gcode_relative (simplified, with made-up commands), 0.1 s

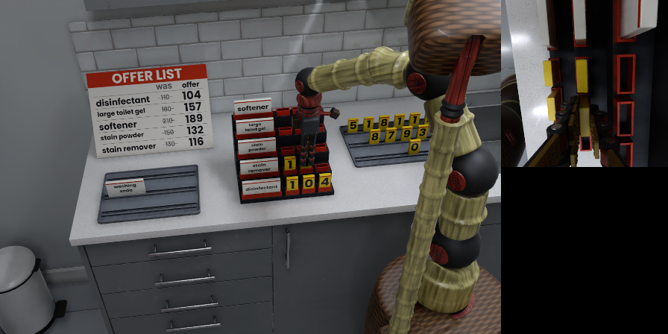R 554 104 115, 1 0 -100, 94 -35 1, 11. Base. Camera -540 814 1142, 70 -33 -63, -45 -89 -3

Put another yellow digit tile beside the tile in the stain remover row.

G91 G1 X-0.2 Y0.3 Z-0.4 A0.0 B0.0 C0.0 S26.1
